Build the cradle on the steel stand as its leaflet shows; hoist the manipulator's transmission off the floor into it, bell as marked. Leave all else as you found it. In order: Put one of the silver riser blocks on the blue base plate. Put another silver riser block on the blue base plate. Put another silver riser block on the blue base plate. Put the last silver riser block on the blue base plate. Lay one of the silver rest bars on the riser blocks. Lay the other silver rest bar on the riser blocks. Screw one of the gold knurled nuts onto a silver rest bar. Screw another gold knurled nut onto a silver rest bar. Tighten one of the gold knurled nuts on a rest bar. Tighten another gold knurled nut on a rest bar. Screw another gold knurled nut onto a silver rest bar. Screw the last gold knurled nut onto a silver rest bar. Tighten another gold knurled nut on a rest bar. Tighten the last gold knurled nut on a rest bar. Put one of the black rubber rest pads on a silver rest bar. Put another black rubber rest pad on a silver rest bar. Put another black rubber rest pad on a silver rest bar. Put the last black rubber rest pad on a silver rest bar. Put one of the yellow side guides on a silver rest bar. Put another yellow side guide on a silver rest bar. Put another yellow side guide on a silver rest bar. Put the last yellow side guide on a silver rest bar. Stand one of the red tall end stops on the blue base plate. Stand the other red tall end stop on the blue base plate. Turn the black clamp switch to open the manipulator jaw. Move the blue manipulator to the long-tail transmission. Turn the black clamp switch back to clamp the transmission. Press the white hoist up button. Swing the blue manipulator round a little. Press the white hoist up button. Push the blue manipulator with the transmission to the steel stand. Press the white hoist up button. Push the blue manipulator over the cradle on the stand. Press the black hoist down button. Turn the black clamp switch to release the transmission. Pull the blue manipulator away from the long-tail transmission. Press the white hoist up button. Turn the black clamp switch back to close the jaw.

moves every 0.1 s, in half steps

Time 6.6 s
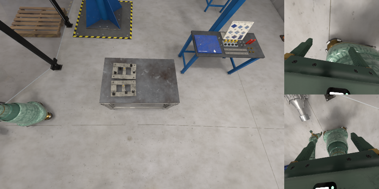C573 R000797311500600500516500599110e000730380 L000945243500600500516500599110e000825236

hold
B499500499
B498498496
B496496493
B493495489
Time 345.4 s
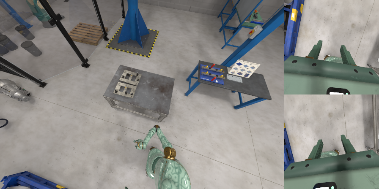C563 R492851248461592510523500597055e561828291 L465851131461592509523500597055e505816057

B526499499
B526499499
B526498499
B526498499
B527499499
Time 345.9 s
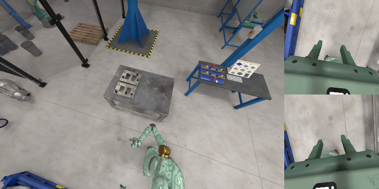C563 R478851253461592510524500597055e547828295 L451851136461592509524500597055e490816062

B527499499
B528498499
B527498498
B528499498
B528499499
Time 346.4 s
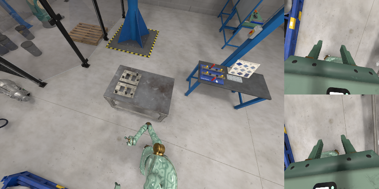C563 R464851258461592510524500597055e533828300 L436851141461592509524500597055e475816066

B529498499
B529498499
B529498499
B529498499
B529499499
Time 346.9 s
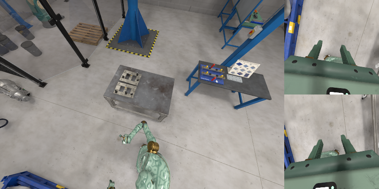C563 R449851263461592510524500597055e518828305 L420851146462592510525500597055e459816071

B529499499
B529498498
B529498498
B530498499
B530498499
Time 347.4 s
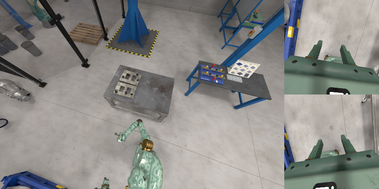C563 R434851268461592510525500597055e503828310 L404851152462592510525500597055e443816077

B530499499
B531499499
B530498499
B530498499
B531498498
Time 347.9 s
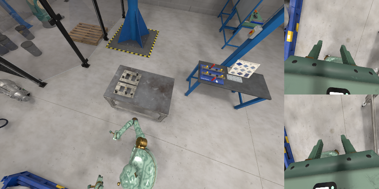C563 R418851274462592510525500597055e487828315 L388851157462592510526500597055e426816082

B531498498
B531498499
B530499499
B531499499
B532498499
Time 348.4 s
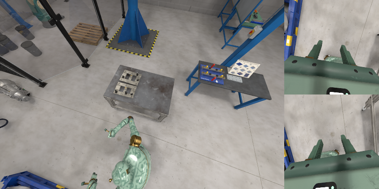C563 R401850279461592511526500597055e472828320 L371851163462592510526500597055e409816088

B530498499
B530498498
B531498498
B531498499
B531498499
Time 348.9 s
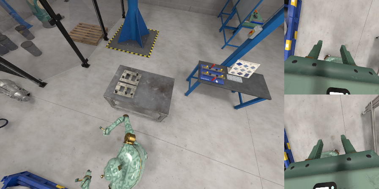C563 R385851285462592511526500596055e456828326 L354851169462592510527500596055e392816094

B531499499
B531499499
B531498499
B531498499
B531498498
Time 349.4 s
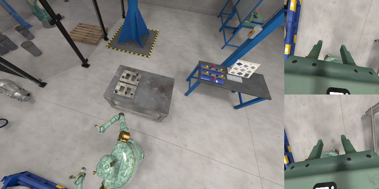C563 R369851291462592511527500596055e440828331 L338851175462592511527500596055e375816100

B530498498
B530499499
B531499499
B530498499
B530498499
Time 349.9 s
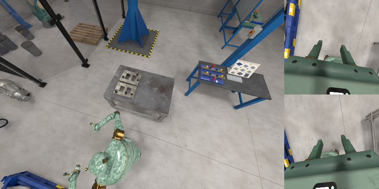C563 R354851297462592511527500596055e424828337 L321851181462592511527500596055e358816105

B529498499
B529498499
B530498498
B530499498
B529499499
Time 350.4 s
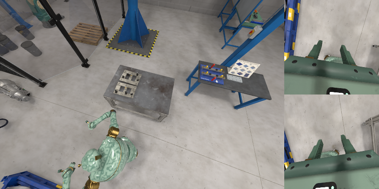C563 R338851303462592511528500596055e410828342 L306851187462592511528500596055e342816111

B529498499
B529498499
B529498499
B529498499
B528499499
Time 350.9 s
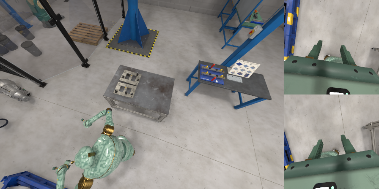C563 R323851309462592512528500596055e395828348 L290851193462592511528500596055e326816117

B527499499
B528498499
B527498499
B528499498
B527499498
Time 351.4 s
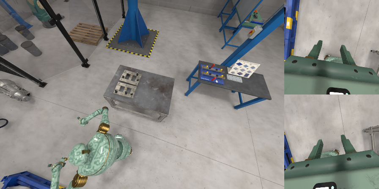C563 R310851314462592512529500596055e381828353 L276851199462592511529500596055e311816123

B526498499
B526498499
B526499499
B526499499
B525499499
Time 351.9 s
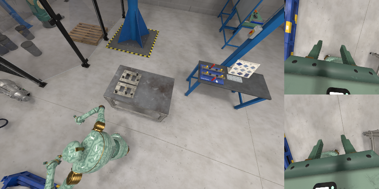C563 R296851319462592512529500596055e367828358 L262851204462592511529500596055e297816128

B525498499
B525498499
B524499499
B524499499
B523499499
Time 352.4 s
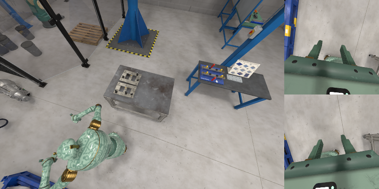C563 R284851324462592512529500596055e355828363 L249851209462592512530500596055e284816133

B523499499
B523498499
B522498499
B522499499
B521499499
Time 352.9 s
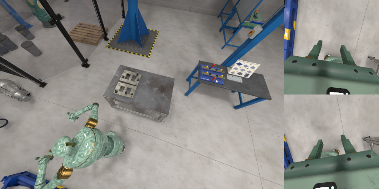C563 R272851329462592512530500595055e344828367 L237851214462592512530500595055e271816138

B521499499
B521499499
B520499500
B520499500
B519499499
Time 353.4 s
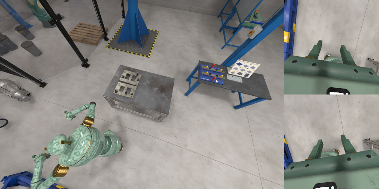C563 R262851333462592512530500595055e333828371 L226851218462592512530500595055e260816142

B519499499
B518499499
B517499499
B518499499
B517499499
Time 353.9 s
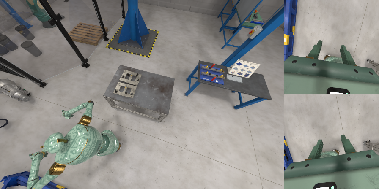C563 R253851337462592512530500595055e324828375 L217851222462592512531500595055e251816146

B517499500
B516499500
B515499499
B515499499
B514499499
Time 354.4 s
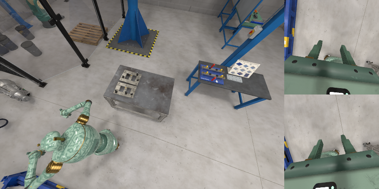C563 R245851341462592513531500595055e316828378 L209851226462592512531500595055e242816149

B514499500
B514500500
B513500499
B512499499
B511499500
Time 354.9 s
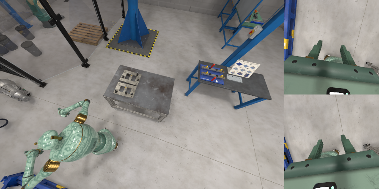C563 R238851343462592513531500595055e310828381 L202851229462592512531500595055e235816152

B511499500
B511499499
B510500499
B509500500
B509499500
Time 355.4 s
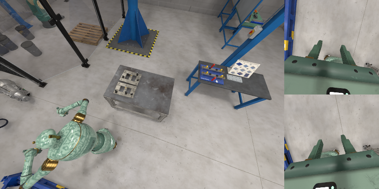C563 R233851345462592513531500595055e304828383 L197851231462592512531500595055e229816154

B509499500
B508500500
B507500499
B507500499
B506500500
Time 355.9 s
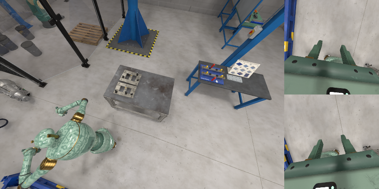C563 R229851347462592513531500595055e300828384 L193851232462592512531500595055e225816156

B505499500
B505499500
B505500500
B504500500
B503500500
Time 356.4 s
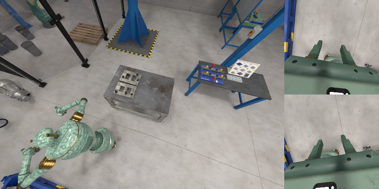C563 R227851348462592513531500595055e298828385 L190851233462592512531500595055e223816157

B502500500
B502500500
hold
hold
hold
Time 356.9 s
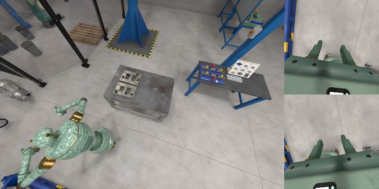C563 R226851348462592513531500595055e297828386 L190851234462592512531500595055e222816157

B501500500
hold
B502500500
hold
B503500499
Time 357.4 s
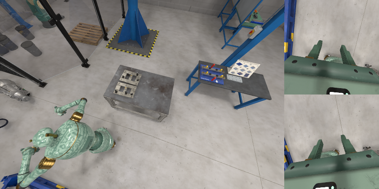C563 R226851348462592513531500595055e297828386 L189851234462592512531500595055e221816157

B504500499
B504500500
B504500500
B505501500
B506501500
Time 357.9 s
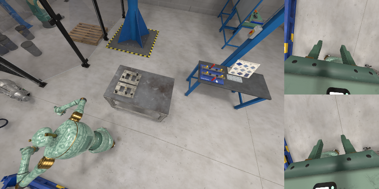C563 R223851349462592513531500595055e294828386 L186851235462592512531500595055e219816158

B506500500
B507500500
B508501500
B508501500
B508500500
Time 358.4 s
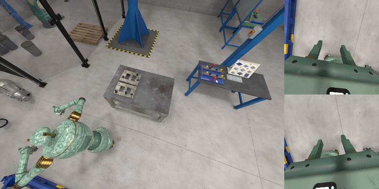C563 R219851350462592513531500595055e290828387 L182851235462592512531500595055e215816159

B509500500
B510501500
B511501500
B511501500
B511501500
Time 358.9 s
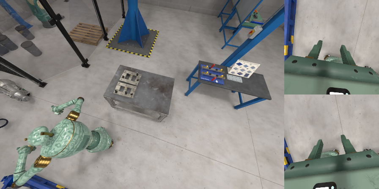C563 R214851352462592513531500595055e285828389 L177851237462592512531500595055e209816160

B512501499
B513501499
B513501500
B514501500
B514501500
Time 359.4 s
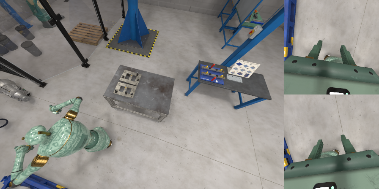C563 R207851353462592513531500595055e278828391 L169851239462592512532500595055e202816162

B514501500
B515501500
B516501500
B516501499
B517501499
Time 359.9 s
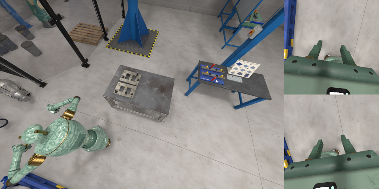C563 R198851356462592513532500595055e270828393 L161851241462592512532500595055e194816164

B518501500
B518501500
B518501500
B519501500
B519501499
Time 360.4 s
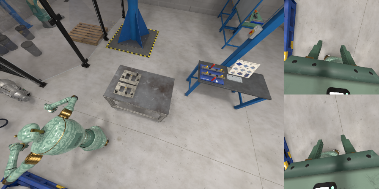C563 R188851358462592513532500595055e260828395 L151851244462592512532500595055e184816167

B520502499
B520502500
B520501500
B521501500
B521502500
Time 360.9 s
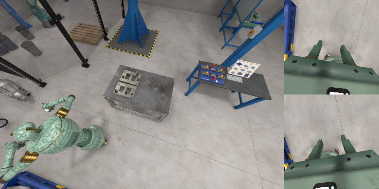C563 R177851361462592513532500595055e249828398 L140851247462592512532500595055e173816170

B522502499
B523501499
B523501500
B523502500
B523502500
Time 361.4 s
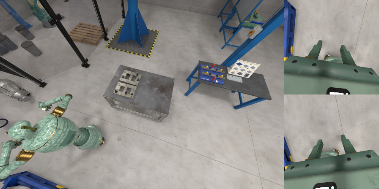C563 R165851365462592513532500595055e237828401 L127851250462592513532500595055e160816173

B524502500
B525502499
B524501499
B525501500
B526502500
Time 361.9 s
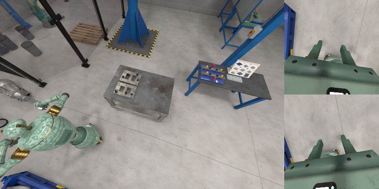C563 R152850368462592513532500595055e224828405 L114851254462592513532500595055e147816177

B526502499
B526502499
B526502500
B526502500
B528502499
